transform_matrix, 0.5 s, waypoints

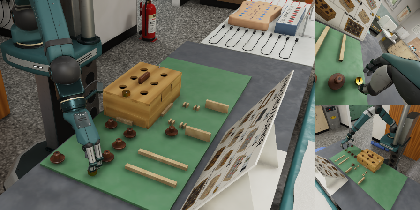R 435 525 59, 0 0 -100, 60 80 0, 35, tips 15 22 124, 24 71 125, 6 72 126. Base. Camera 990 968 664, -77 -36 -53, -44 90 3
matrix: -0.799 0.602 -0.002 0.435 0.602 0.799 -0.001 0.525 0.001 -0.002 -1.000 0.059; gripper: 0.035; thumb: 0.015 0.022 0.124; index: 0.024 0.071 0.125; middle: 0.006 0.072 0.126
base: 0.000 0.000 0.000

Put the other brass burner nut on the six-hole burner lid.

matrix: -0.799 0.602 -0.002 0.434 0.602 0.799 -0.001 0.525 0.001 -0.002 -1.000 0.027; middle: 0.007 0.071 0.125
